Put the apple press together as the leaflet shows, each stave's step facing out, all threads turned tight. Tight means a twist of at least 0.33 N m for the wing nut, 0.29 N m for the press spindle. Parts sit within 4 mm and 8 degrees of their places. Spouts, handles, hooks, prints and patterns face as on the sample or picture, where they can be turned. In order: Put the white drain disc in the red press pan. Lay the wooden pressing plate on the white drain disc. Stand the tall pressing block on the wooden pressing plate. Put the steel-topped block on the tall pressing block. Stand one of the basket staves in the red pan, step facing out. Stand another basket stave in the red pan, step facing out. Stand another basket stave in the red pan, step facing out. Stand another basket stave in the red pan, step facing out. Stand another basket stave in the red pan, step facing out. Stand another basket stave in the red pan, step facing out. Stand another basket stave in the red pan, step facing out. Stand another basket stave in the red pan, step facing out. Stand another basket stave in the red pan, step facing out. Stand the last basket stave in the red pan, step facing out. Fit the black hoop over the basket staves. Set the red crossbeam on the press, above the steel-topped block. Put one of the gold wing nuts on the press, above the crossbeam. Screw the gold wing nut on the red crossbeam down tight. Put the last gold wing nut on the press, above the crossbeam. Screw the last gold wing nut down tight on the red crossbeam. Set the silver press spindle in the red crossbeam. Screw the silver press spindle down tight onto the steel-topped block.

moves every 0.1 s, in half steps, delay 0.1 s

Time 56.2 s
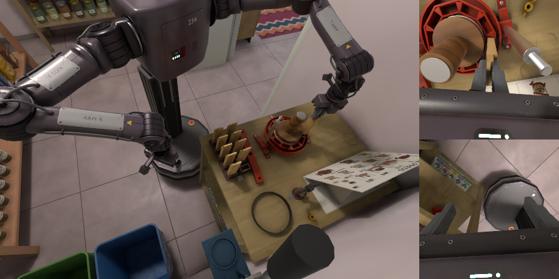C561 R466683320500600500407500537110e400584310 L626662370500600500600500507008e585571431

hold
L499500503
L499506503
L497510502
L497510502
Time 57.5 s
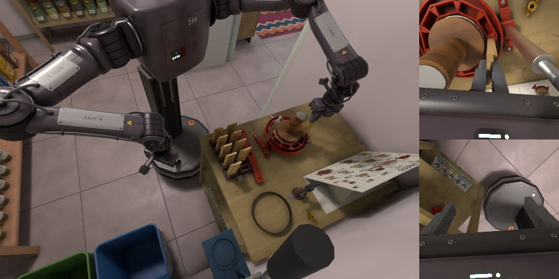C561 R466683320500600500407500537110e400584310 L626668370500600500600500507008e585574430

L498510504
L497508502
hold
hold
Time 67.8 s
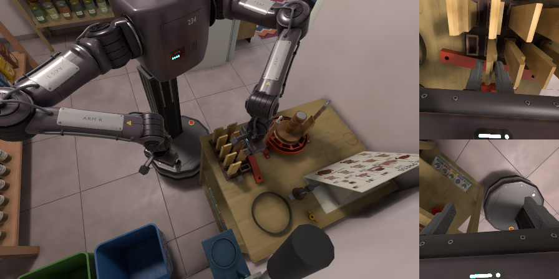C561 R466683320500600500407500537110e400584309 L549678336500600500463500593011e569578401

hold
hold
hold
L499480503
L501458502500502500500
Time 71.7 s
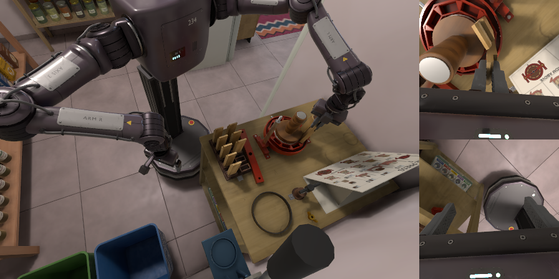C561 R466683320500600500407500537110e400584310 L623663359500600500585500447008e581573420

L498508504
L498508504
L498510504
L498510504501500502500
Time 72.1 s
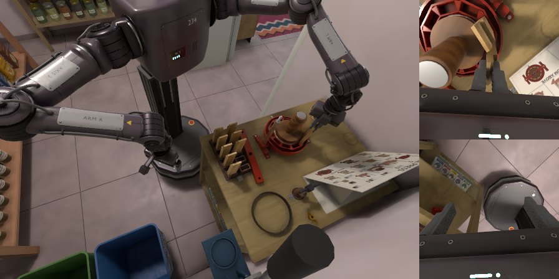C561 R466683320500600500407500537110e400584310 L623666359501600500585499447008e581574420

L498510504e500522488
L498512504
L498512504
L498510504
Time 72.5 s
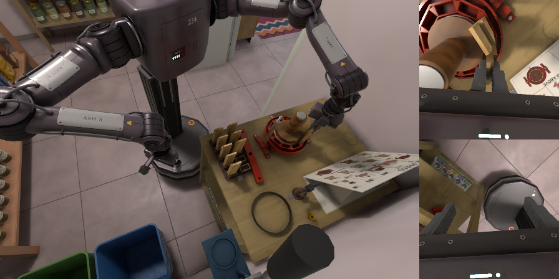C561 R466683320500600500407500537110e400584310 L623669359500600500585500447008e582577419

L497508502
hold
hold
L498504504
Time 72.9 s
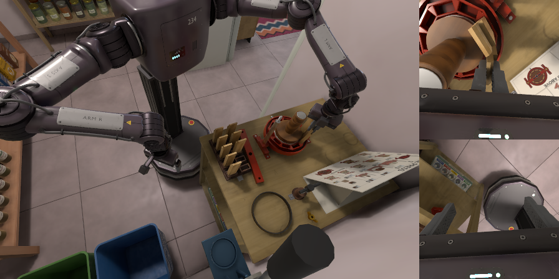C561 R466683320500600500407500537110e400584310 L623670359500600500585500447008e582578419

hold
L499498503
hold
hold
hold
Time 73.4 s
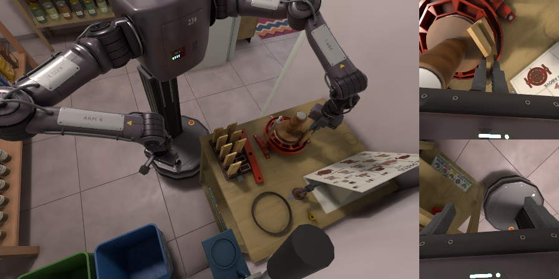C561 R466683320500600500407500537110e400584309 L623670359500600501585501447008e582578419

L498498504500500500514
L498500504499500498500
hold
hold
hold
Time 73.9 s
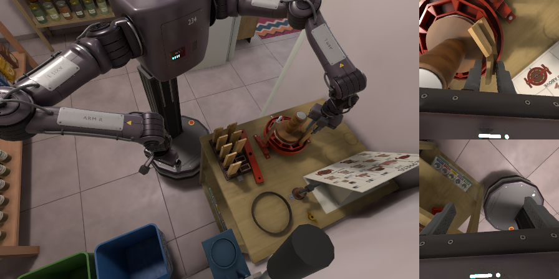C561 R466683320500600500407500537110e400584310 L623670359500600500585500447022e582577419

L497486502
L497468502501500502500
L492458503
L484460501498500501503
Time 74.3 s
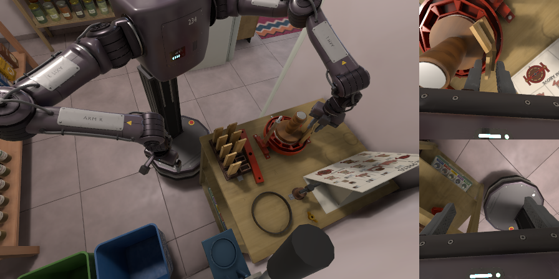C561 R466683320500600500407500537110e400584310 L623665359500600501585500447022e581576419

L464466492498504501500
L438472481500508500500
L415474472500514500500
L403476468500522500500
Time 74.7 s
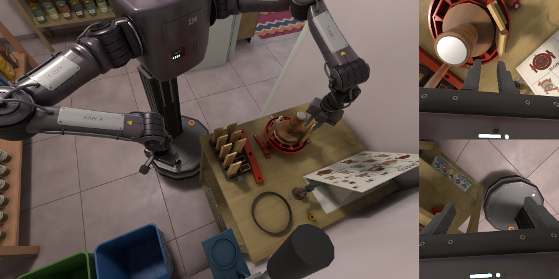C561 R466683320500600500407500537110e400584310 L613659356500600500582500443025e581571422

L397478467500526500500
L394482466500526500500
L393488471500526500500
L392496477500526500500
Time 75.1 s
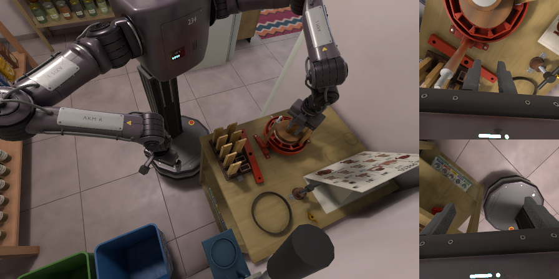C561 R466683320500600500407500537110e400584309 L590654348500600500570500428025e579566420

L392506484499526503500
L391516494499526503500
L393524505498526501500
L396528508500526500500
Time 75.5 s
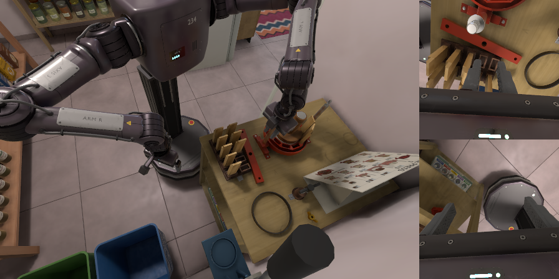C561 R466683320500600500407500537110e400584309 L566657345500600500554500416025e576565416

L404530510500524500500
L420530509500520500500
L447528506498514501500
L474528505499508503500
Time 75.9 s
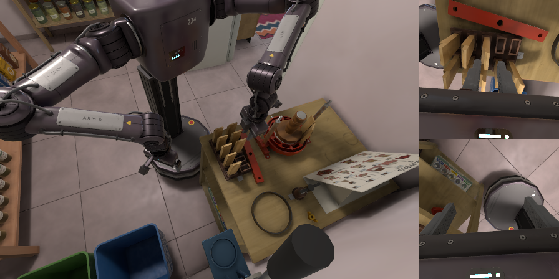C561 R466683320500600500407500537110e400584309 L546663346500600500539500408025e574567411

L493520504
L499508503
hold
L499498503
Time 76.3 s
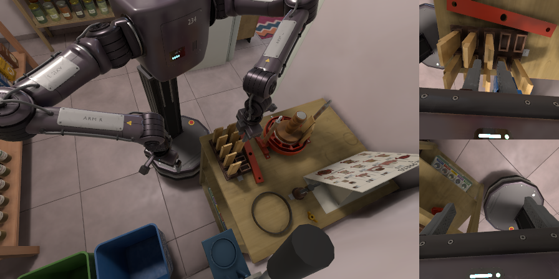C561 R466683320500600500407500537110e400583309 L545667346499600500537500407025e574570409

hold
L502512503499500498500
L506534501e494512487
L504546500
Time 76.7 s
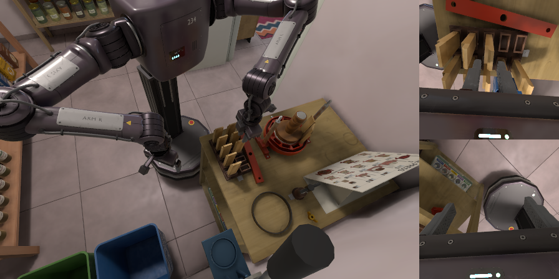C561 R466683320500600500407500537110e400583309 L545669346500600500537500407025e574570409

L501544502500500500475
L500530504
L499514503
hold
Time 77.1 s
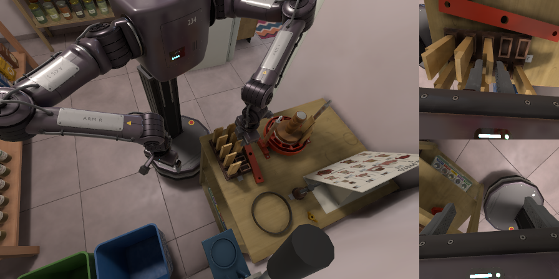C561 R466683320500600500407500537110e400584309 L545677346500600500537500407012e573574407

L499500503
hold
hold
hold
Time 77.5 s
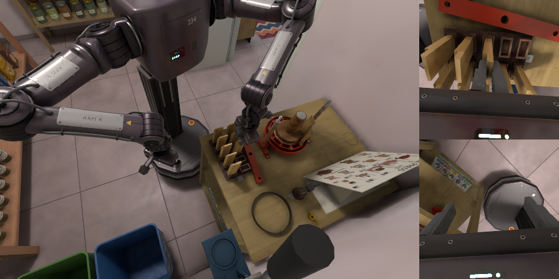C561 R466683320500600500407500537110e400584309 L545677346500600500537500407008e573574406

hold
L499480503
L499460503499498498500
L502450503500492500500
L508452505500484500500
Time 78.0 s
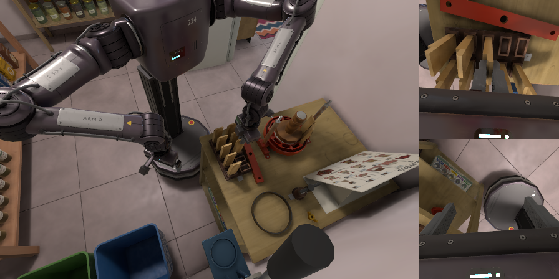C561 R466683320500600500407500537110e400584309 L545673346500600500537500407008e573572407

L522456505500462500500
L540458503500440500500
L554462503498426501500e512490523
L560466504498420501500e507480522
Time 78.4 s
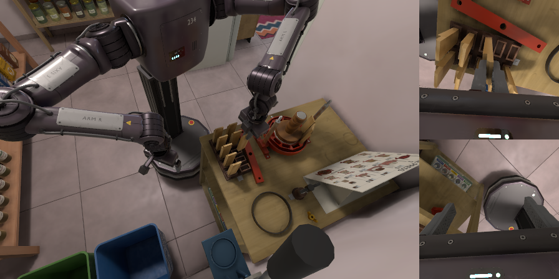C561 R466683320500600500407500537110e400584309 L550664346500600500562500421008e575569411

L563470505500420500500e505482518
L564472506500420500500e503484515
L565474505500418500500e504492514
L566478507500418500500e504496509
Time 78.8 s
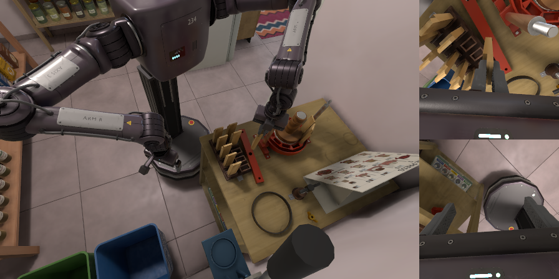C561 R466683320500600500407500537110e400583309 L564657346500600500596500471008e577565417

L568482509500418500500e503494508
L569484508499418498500e503500505
L568488509500418500500e504506502
L569492510500420500500e499500498
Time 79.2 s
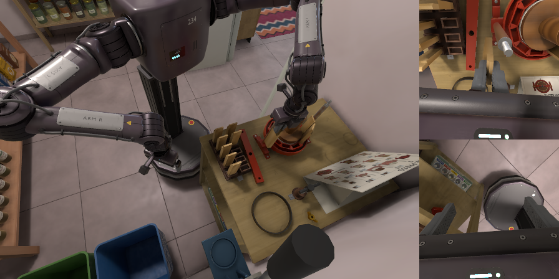C561 R466683320500600500407500537110e400583309 L579653347500600499594500534008e578564420

L570494509500420500500
L569494510500418500500
L567498511500418500500e499510491
L568500513499418498500e498508489
